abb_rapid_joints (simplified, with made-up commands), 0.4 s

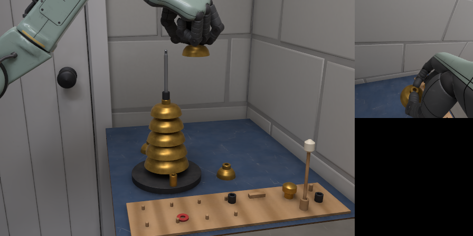R joints -1 19 121 -8 -96 45, 665 22 290, 28 33 -90, 78 -63 0, 3, tips 22 42 128, 24 74 130, 8 54 76, -14 52 68. Torso joints 771. Base. Camera 410 -749 400, 26 91 -32, 96 -27 0
MoveAbsJ [-1.3,18.5,121.3,-7.5,-96.0,45.3], v10, fine, tool0;
g_MoveTo 2.5;
Set_thumb [22.2,42.3,128.0];
Set_index [24.1,73.9,130.4];
Set_middle [8.3,54.0,75.8];
Set_ring [-14.2,52.0,67.6];
Set_torso [771.1];
Set_base [0.0,0.0,0.0];

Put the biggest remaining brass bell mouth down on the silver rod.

MoveAbsJ [3.8,18.1,132.9,-1.6,-107.3,39.2], v200, fine, tool0;
g_MoveTo 0.0;
Set_thumb [23.4,52.0,123.8];
Set_index [25.8,63.7,125.3];
Set_middle [8.3,54.5,76.1];
Set_ring [-14.3,52.0,67.6];
